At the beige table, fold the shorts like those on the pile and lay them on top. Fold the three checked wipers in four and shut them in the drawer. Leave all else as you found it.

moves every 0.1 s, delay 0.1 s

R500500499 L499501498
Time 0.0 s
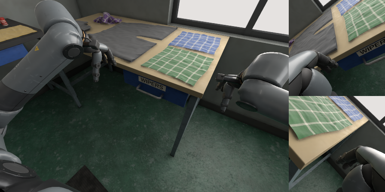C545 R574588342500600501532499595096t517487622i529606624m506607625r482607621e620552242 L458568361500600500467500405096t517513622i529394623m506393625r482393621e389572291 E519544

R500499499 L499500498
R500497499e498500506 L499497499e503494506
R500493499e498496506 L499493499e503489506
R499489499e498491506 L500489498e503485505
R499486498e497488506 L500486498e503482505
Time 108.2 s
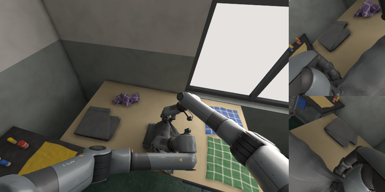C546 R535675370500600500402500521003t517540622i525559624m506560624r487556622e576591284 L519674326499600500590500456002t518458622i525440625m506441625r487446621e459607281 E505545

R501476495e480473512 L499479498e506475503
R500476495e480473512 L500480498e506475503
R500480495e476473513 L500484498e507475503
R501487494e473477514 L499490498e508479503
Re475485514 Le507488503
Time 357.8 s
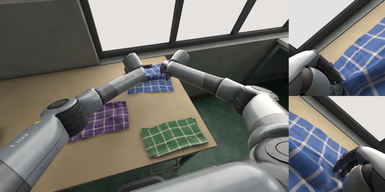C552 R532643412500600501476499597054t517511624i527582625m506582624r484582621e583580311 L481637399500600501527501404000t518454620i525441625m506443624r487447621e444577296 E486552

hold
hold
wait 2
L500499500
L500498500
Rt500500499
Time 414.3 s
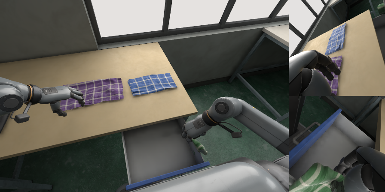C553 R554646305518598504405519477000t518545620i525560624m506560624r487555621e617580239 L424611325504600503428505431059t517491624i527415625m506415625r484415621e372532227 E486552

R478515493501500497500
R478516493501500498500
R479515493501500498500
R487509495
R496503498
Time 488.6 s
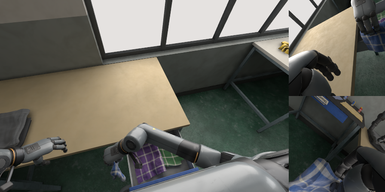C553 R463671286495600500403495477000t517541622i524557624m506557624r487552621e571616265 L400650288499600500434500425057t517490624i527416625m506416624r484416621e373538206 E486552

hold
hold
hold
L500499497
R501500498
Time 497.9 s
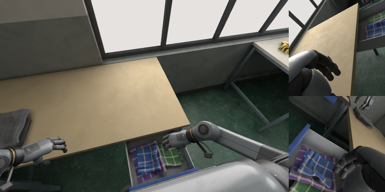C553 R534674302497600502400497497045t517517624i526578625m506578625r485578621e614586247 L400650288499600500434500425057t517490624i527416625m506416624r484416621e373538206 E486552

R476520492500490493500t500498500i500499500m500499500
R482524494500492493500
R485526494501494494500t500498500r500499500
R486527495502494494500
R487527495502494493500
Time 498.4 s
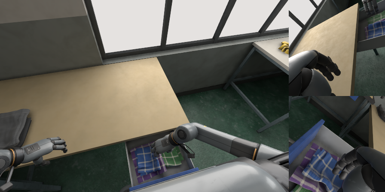C553 R523685298511599503402511481043t517517624i526576625m506576625r485577621e606596258 L400650288499600500434500425057t517490624i527416625m506416624r484416621e373538206 E486552

R487527495502495493500
R490526496501496495500
R496524497
R501523498
R503522499
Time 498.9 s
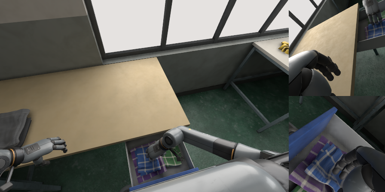C553 R518699297520598506406521473043t517517624i526576625m506577625r485577621e596604262 L400650288499600500434500425057t517490624i527416625m506416624r484416621e373538206 E486552

R505518500
R508510501
R510505502
R512504502
R510505501
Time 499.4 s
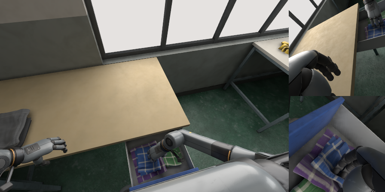C553 R521707298520598506406521474043t517517624i526576625m506577625r485577621e594606261 L400650288499600500434500425057t517490624i527416625m506416624r484416621e373538206 E486552

R506505500
R503506500
R501506500
R499505499
R496503498500502500500
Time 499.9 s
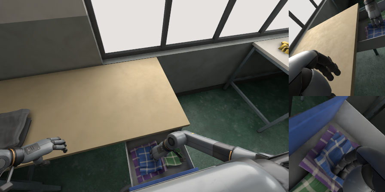C553 R524709299520598506406521474043t517517624i526576625m506577625r485577621e594606261 L400650288499600500434500425057t517490624i527416625m506416624r484416621e373538206 E486552

R494501497m500499500
R494500497501502500500
R494501497501502500500
R493501497500503500500
R495501498
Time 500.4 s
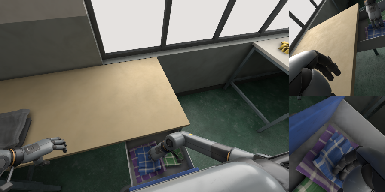C553 R521710298520598506405521477042t517517624i526576625m506575625r485577621e592607261 L400650288499600500434500425057t517490624i527416625m506416624r484416621e373538206 E486552

R498500499m500501500
hold
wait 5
R500501500
hold
hold
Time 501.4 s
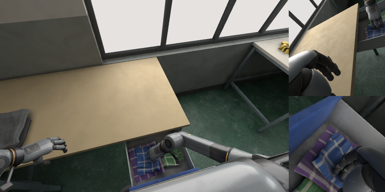C553 R519710298520598505405521478042t517517624i526576625m506576625r485577621e592608261 L400650288499600500434500425057t517490624i527416625m506416624r484416621e373538206 E486552

hold
R501493499
R501485499500501501500
R501482499499501502500
R502481499499500503500
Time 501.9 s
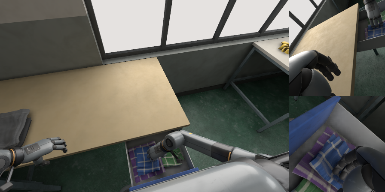C553 R519706298519598505404519479043t517517624i526576625m506576625r485577621e594606261 L400650288499600500434500425057t517490624i527416625m506416624r484416621e373538206 E486552

R507474500499503505500
R512465502499506507500
R515461503499507507500
R516461504499507507500i500501500m500501500r500501500
R516461504499507508500
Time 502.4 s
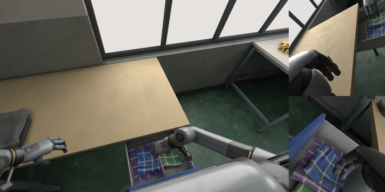C553 R524689299509600502401509486043t517517624i526576625m506576625r485577621e604598256 L400650288499600500434500425057t517490624i527416625m506416624r484416621e373538206 E486552

R517463503499508508500r500500499
R523474502500510507500r500499500
R529485501501513507500t500501500
R533491500501515507500i500499500m500499500
R533492501501515507500i500499500r500499500
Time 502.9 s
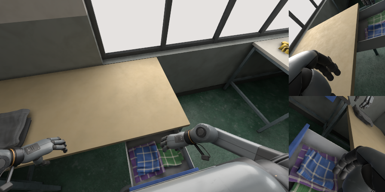C553 R535674301495600502400495505043t517517624i526577625m506577625r485576621e614586246 L400650288499600500434500425057t517490624i527416625m506416624r484416621e373538206 E486552

R533492501501515507500t500504500i500498500m500498500
R533492501502515507500t499500500i500500501m500499500r500499500
R533492500502515507500t499500500i500499500m500499500
R531493500501514506500t500499500
R520496499501509504500
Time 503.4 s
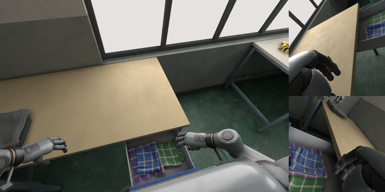C553 R552668302483598507407482531040t516519624i526575625m506575625r485575621e615580226 L400650288499600500434500425057t517490624i527416625m506416624r484416621e373538206 E486552

R508500499
hold
hold
hold
hold
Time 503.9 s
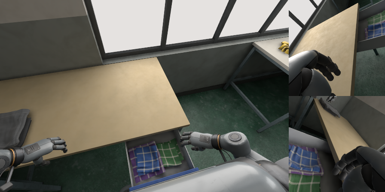C553 R555668302481598508409479536040t517518624i526575625m506575625r485575621e613580220 L400650288499600500434500425057t517490624i527416625m506416624r484416621e373538206 E486552

R501501497
hold
hold
hold
R505502487502506503500t500503500i500499500m500499500r500498500 L500498495500498500500
R510503475503512506500t500507499i500497500m500498500r500497500e480507465 L500496493501496500500
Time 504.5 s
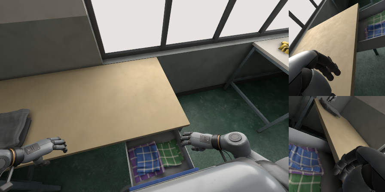C553 R555668302481598508409479536040t517518624i526575625m506575625r485575621e613579220 L400650288499600500434500425057t517490624i527416625m506416624r484416621e373538206 E486552

R512505469504515507500t500502500i500499500m500499500 L500494491502496500500
R511505470505515506500t500506499i500496499m500497499r500497500 L500494491501496499500
R510506472504514506500t500500501i500498500m500498500 L500495492501496499500
R509507474504514506500t500502500m500499500r500497500 L500495494501496499500
R508507475504515506500t501508498i500495499m500497499 L500496494501496500500
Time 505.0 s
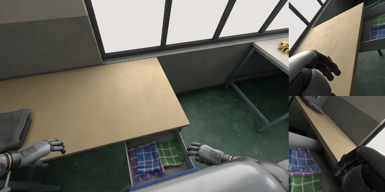C553 R560669289474594521424466555030t517525623i526571624m506572624r485571621e597580196 L401648285500600502440502420057t517490624i527416625m506416624r484416621e374531208 E486552

R507507476504514506500t500502500i500496500m500496500r500497500 L500495492501496500500
R505507479505511505500t500502500i500499500m500499500 L496494490501495500500
R503506483505509504500t500507499i500497500m500499500 L496494491501496501500e501491509
R502506484505508503500t500500501i500498500m500497500r500498500 L503496494501498500500e502491516
R501508482506508504500t500501500i500499500m500499500 L508497495500498499500
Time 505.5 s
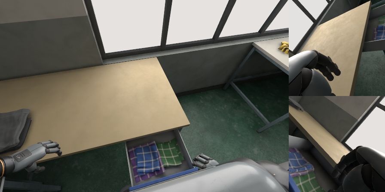C553 R563672278471589536442454567023t517529623i525567624m506569624r486568621e578581184 L399645282500600504446503416057t517490624i527416625m506416624r484416621e377522211 E486552

R501510478507510505500t500497501m500500501 L506495494501497499500
R500511476508511505500t499500500i500498500m500496500r500498500 L503493492501496499500
R498511476508511505500t500504499i500498500m500499500r500496500 L501493490501496499500
R496512480508511506500t500500501i500501500m500499500r500499500 L501495491501496499500
R496513486508511506500t500503500i500497500m500496500r500496500 L501495492501497499500
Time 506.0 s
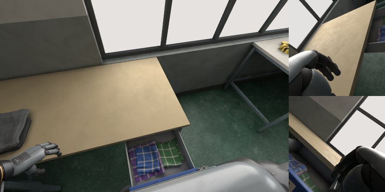C553 R563676267472580553459441569018t517530623i525565624m506566624r486564621e562584181 L401643280501600505452505412057t517490624i527416625m506416624r484416621e380514220 E486552

R495515490508509505500e489514508 L501495493501497499500
R495516493508507504500t500505500m500495500r500495500e499514510 L501495493501496499500
R495517494508506503500i500496500m500495500r500496500e500516512 L501495492501496500500
R495518494508505503500t500504500m500495500r500496500e500518515 L501495492501496500500
R495519495509505503500t500504500i500496500m500495500r500495500e499521518 L500496492500496499500
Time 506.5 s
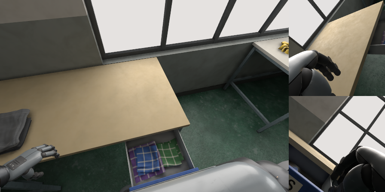C553 R561682263475568569476427564009t517535624i525561624m506560625r486559621e557591185 L402641277502600507459507409057t517490624i527416625m506416624r484416621e383510222 E486552

R496519495508505503500t500505500i500496500m500495500r500495500e501522520 L500496493501496499500
R497514497505503502500t500504500i500496500m500495500r500495500e501515514 L500497494501497500500
Rt500504500i500496500m500496500
R501503499500500500500i500496500
Ri500498500
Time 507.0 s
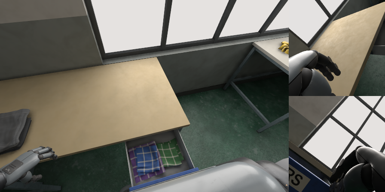C553 R559689261478559578483419556000t517541624i524555624m506553625r487552621e557600193 L402639275502600508464509407057t517490624i527416625m506416624r484416621e384508223 E486552

R500502499t501510496i500495498m500496498
R500505499t502520492i499490496m500494497e499503499 L499503498e497508498
R500513499t502517493i499491496e499511499 L500511498e497515498
R500521499t501507498i500496499m500497499e499519500 L500519497e497524498
R500526499t501502500i500499500m500499500e499524502 L500525497e495530497
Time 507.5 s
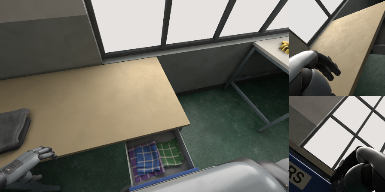C553 R559689261478559577483419557000t516545623i524553624m506551624r487551621e557600193 L402639275502600508464509407057t517490624i527416625m506416624r484416621e384508223 E486552

R500529499t501502500e499526504 L499527498e493533496
R500526500t500502499e499524502 L499524499e495529497
R500523499t500502499e499521499 L499521498e498525498
R501518499e498516494 L500515497e501519501
R501510499t501503499i500497499e498509494 L500508497e502511502
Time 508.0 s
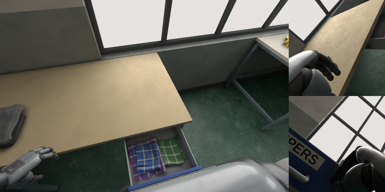C553 R559690262478559577483419557000t516543623i524554625m506551625r487551621e558602194 L402640275502600508464509407057t517490624i527416625m506416624r484416621e384510223 E486552

Rt501504499
hold
Ri500498499
Rt500503499
hold
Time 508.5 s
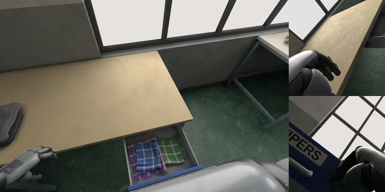C553 R559689262478559577483419557000t517543624i524554625m506551625r487551621e557600193 L402639275502600508464509407057t517490624i527416625m506416624r484416621e384508224 E486552

hold
Rt501504499
hold
hold
Rt500503499
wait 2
R498503506501500500500
R496504513
R496505515502500501500
R497504513e504506506
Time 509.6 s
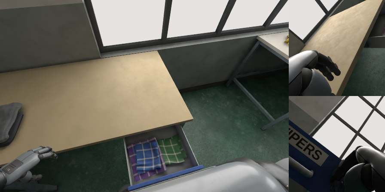C553 R558690265478559578483419556000t517543624i524554625m506551625r487551621e557601195 L402639275502600508464509407057t517490624i527416625m506416624r484416621e384508224 E486552

R498503511501499501500e506503504
R498502509e505502503
R498502507501500500500e504502503
R498502506e504502503
R497502509501500500500e504503504
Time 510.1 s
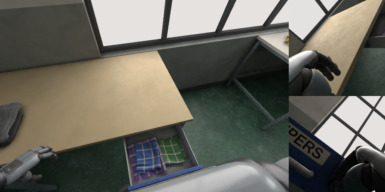C553 R557690270476557579484418554000t516542624i524553624m506550624r487551621e560602197 L402639275502600508464509407057t517490624i527416625m506416624r484416621e384508224 E486552

R497503513e504504505
R496504517501500501500e506506507
R495504520502500501500e508507509
R494503523e509507511
R494503525502499500500e509507512
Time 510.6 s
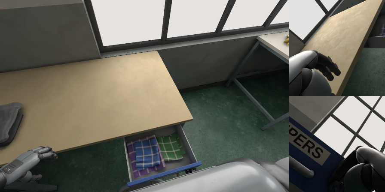C553 R556690275477554581485416552000t516542624i524552624m506549624r487551621e563604199 L402639276502600509464509407057t517490624i527416625m506416624r484416621e384508224 E486552

R493503528m500501500e509509514
R492504530502500501500e509509516
R492503531e508510518
R492503531501499500500t501504498i500501500e508510519
R492503530502499500500e508510520
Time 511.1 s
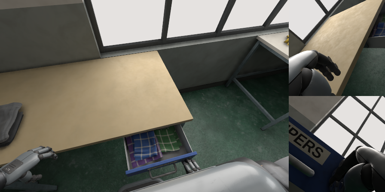C553 R552691289476551582486414549000t516542624i524552624m506550624r487551621e569608207 L402639276502600509464509407057t517490624i527416625m506416624r484416621e384508224 E486552

R493504529e507511521
R493504528501500501500e502511520
R493503528502500501500t500504499i500501501e498511520
R493503528
R493503528501500500500
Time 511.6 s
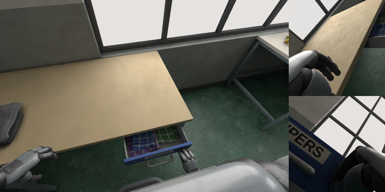C553 R550691301475548584486412546000t516541623i524552623m506550624r487551621e570611213 L402639276502600509464509407057t517490624i527416625m506416624r484416621e384508224 E486552

R493503528502500500500t500504499e499510524
R493503528502500501500e501510526
R493503527502500501500e499509526
R493503526t501503498
R494502525502500500500
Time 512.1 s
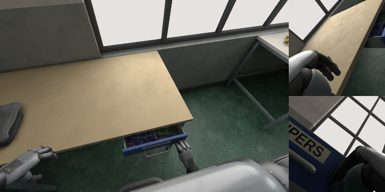C553 R547692313475545585487411543000t516541623i524551624m506550624r487551621e570615222 L402639276502600509464509407057t517490624i527416625m506416624r484416621e384508224 E486552

R495502523i500503501
R495502521t500504499
R495501519t500504499
R496501518
R496501516
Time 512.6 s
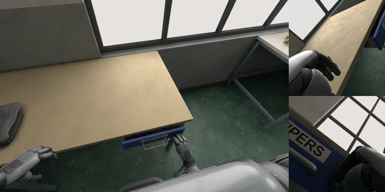C553 R544692322474544586487410542000t516540623i524551623m506550624r487551621e569617229 L402639275502600509464509407057t517490624i527416625m506416624r484416621e384508224 E486552

R497501512t500503499
hold
hold
hold
R498501507i500504501
R498501511501500500500
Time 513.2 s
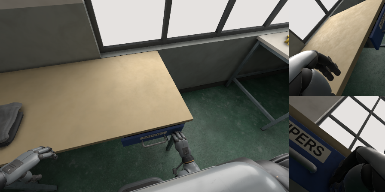C553 R543692326475544586487410542000t516540623i524551623m506550624r487551621e568618231 L402639276502600509464509407057t517490624i527416625m506416624r484416621e384508224 E486552

R497502513
R497502513501500501500
R497501513
R497501513
R497502513501500500500
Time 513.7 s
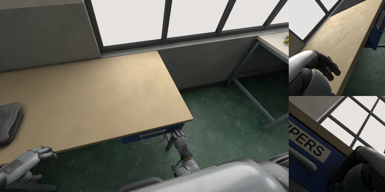C553 R542692330474543587488410541000t516540623i524551623m506550623r487551621e567619234 L402639275502600509464509407057t517490624i527416625m506416624r484416621e384508224 E486552

R497502512
R498501508
hold
hold
R499500505
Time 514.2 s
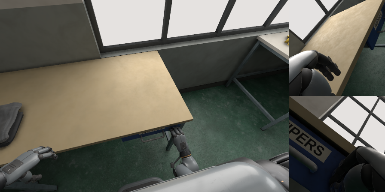C553 R542693333474542587488409540000t516541623i524552623m506550624r487551621e566619238 L402639275502600508464509407057t517490624i527416625m506416624r484416621e384508224 E486552

R499500506
R499501506
R499501506
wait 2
R499501508m500501501
R498501509
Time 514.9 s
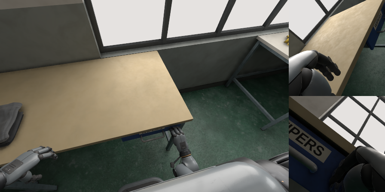C553 R541692334474542587488409540000t516540623i524551623m506549623r487551621e566620238 L402639276502600509464509407057t517490624i527416625m506416624r484416621e384508224 E486552

R498501509
hold
hold
R501501499
R503501489499500500500
R505501481
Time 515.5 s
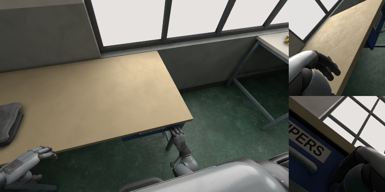C553 R542692333474542587488409540000t516540623i524552623m506549624r487551621e566619238 L402639276502600509464509407057t517490624i527416625m506416624r484416621e384508224 E486552

R506499476499500499500t500502499
R506497475497500499500t499498499i500502500m500503500r500503500
R506496476496501499500t499495500i500503500m500504500r500504500
R505494477495501499500t499487501i501509501m500507501r499510500
R505493477495500499500t500492501i500504501m500506500r499506500
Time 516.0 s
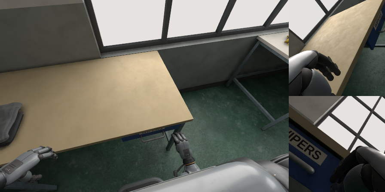C553 R545691321476547585487412545001t515538622i524557624m506554624r487554621e570615222 L402639275502600508464509407057t517490624i527416625m506416624r484416621e384508224 E486552

R505491477495500499500t500491500i501507500m500510500r499508500
R505490478496501498500t501498500i500502500m500505500r500503500
R505490480496501498500t501494500i501507500m500508500r499508500
R505490481495500499500t501497501i500503500m500504500r500504500
R505490483495500499500t500492501i501507500m500508500r499508500
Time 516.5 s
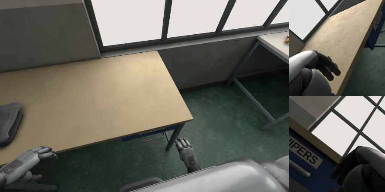C553 R547686310478555581485416553019t516528623i525565625m506563624r486564621e573608210 L402639275502600508464509407057t517490624i527416625m506416624r484416621e384508224 E486552

R505490484495501499500t500498500i500502500m500503500r500503500
R505490484495502499500t500494500i501507500m500507500r499507500
R505489484495501498500t501499500i500501500m500502500r500501500
R505489486495501498500t501494500i501506500m500506500r499506500
R505489487495501499500t500498500i500501500m500502500r500502500
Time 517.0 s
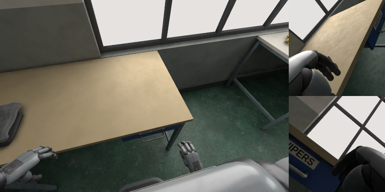C553 R550681302480564575484423561035t516521624i526573625m506572624r485573621e574599198 L402639275502600508464509407057t517490624i527416625m506416624r484416621e384508224 E486552

R505488488495501499500t500493500i501507500m500507500r499507500
R505488489495501499500t500489500i501510500m500511500r499510500
R503493493497501499500t500485500i501515500m500515500r499514500
Rt500483500i502517500m500516500r499516500
R500501499t500485500i501516500m500517500r499514500
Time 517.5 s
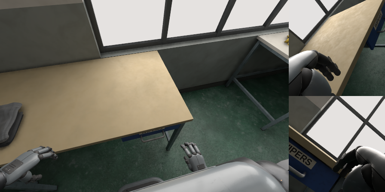C553 R552675296483570569483429568059t517509624i527585625m506585625r484585621e574591190 L402639275502600508464509407057t517490624i527416625m506416624r484416621e384508224 E486552

Rt500486499i501511500m500515500r499512500
Rt500491499r499508500
Ri500504499r499506500
hold
R500502500
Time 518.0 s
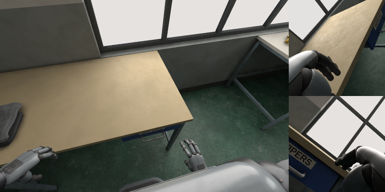C553 R552675296483570569483429568096t517490623i529602625m506605625r482603621e574591189 L402639275502600508464509407057t517490624i527416625m506416624r484416621e384508224 E486552

hold
hold
hold
hold
hold
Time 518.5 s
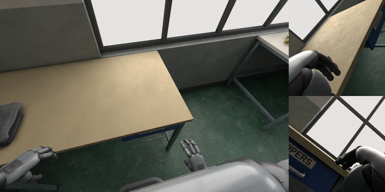C553 R552675296483570569483429568096t517489623i529604624m506605625r482604621e574591190 L402639275502600508464509407057t517490624i527416625m506416624r484416621e384508224 E486552

hold
hold
hold
hold
hold
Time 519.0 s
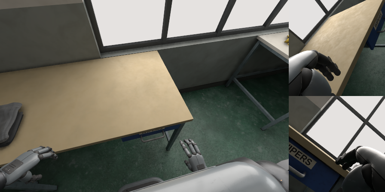C553 R552675296483570569483429568096t517489623i529604624m506605625r482604621e574591190 L402639275502600508464509407057t517490624i527416625m506416624r484416621e384508224 E486552

done
